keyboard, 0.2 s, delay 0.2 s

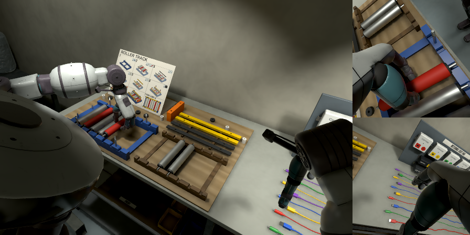R 341 475 376, 0 100 0, 72 0 70, 119, tips 21 -14 152, 30 130 154, 6 130 155. L -238 706 897, -33 92 21, -78 -39 48, 27, tips 22 -34 153, 31 -81 154, 6 -82 154. Base. Camera 795, 3 59 81, 100 -6 0

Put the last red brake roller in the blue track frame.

L> d1 f9 x15 thumb -1 10 4 index 0 -7 3 middle 0 -5 2
